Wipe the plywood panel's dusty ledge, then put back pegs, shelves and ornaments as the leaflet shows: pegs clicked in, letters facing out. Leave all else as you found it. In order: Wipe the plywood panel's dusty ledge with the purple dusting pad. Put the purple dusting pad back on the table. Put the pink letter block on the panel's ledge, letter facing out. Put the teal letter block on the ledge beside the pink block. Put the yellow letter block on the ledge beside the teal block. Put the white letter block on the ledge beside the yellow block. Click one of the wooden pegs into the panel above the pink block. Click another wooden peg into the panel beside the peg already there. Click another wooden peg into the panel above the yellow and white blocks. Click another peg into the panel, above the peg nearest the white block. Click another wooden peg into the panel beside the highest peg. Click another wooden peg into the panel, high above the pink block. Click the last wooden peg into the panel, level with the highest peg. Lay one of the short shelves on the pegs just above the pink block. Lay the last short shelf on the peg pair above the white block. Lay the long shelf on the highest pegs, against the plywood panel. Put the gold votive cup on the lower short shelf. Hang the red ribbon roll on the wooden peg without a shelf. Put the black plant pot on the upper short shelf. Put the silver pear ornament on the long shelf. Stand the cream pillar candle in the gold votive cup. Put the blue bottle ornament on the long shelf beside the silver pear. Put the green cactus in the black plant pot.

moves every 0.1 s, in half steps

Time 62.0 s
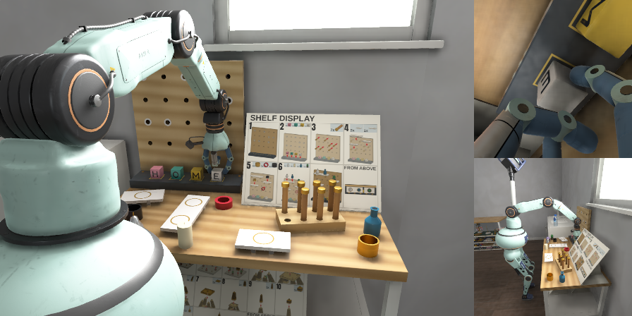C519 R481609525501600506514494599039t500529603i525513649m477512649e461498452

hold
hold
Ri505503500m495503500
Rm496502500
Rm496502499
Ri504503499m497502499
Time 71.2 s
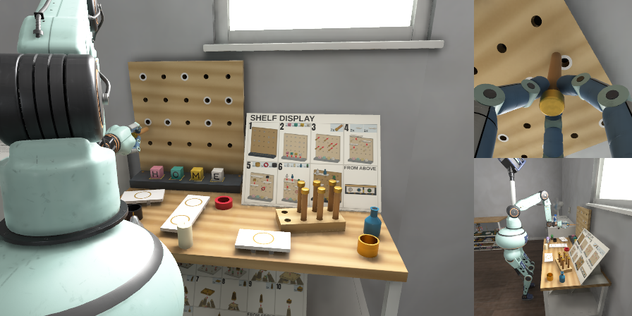C519 R414573523517508598459410515009t500488646i511506646m489507646e412482446

R498482504
hold
R501500501501500499500
hold
hold
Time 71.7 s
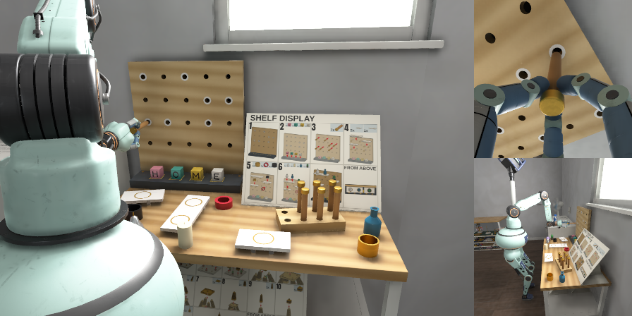C519 R414570524519504598459409512009t500488646i511506646m489507646e411482446

Rt500523485i470484475m529482475
hold
R500500503
R500500508
R500500511500502500500
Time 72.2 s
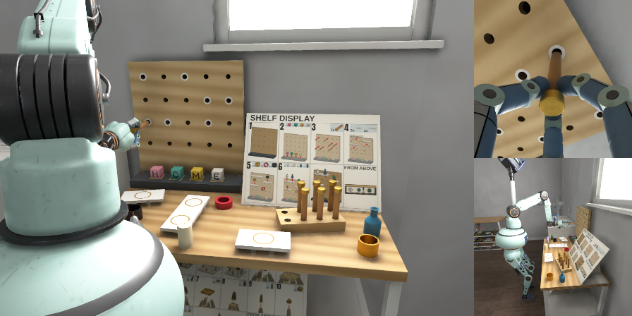C519 R414570525519504598459409512009t500488645i511506646m489506646e411483446

R501500513
R500500511
R501500513
R502500511
R502500511
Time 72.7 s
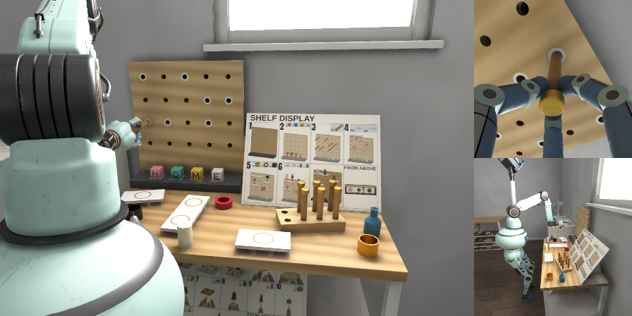C519 R414570528520504598459409512009t500488645i511506646m489506646e412483447

R501500510
R501500510
R501500513
R501500513
R502498514
